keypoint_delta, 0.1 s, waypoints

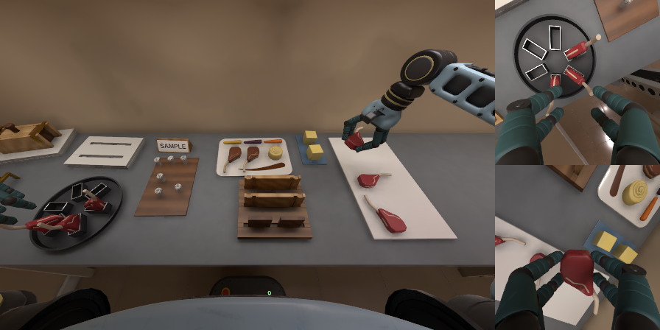R 345 365 387, -17 99 4, -53 -13 84, 37, tips 19 -27 131, 19 26 130, -19 30 131, -19 -27 131. L -522 346 154, 9 100 1, 89 -7 -46, 42, tips 19 29 131, 19 -29 131, -19 -29 131, -19 28 131. Base. Head 0 52. Camera 529, 0 79 62, 100 0 0

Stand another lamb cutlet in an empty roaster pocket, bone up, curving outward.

R474494485477497522474491480t500508498i500488497m500486497r500513497 L555482513499500502507501498t500500500i500500500m500500500r500500500 B500500500 E501500
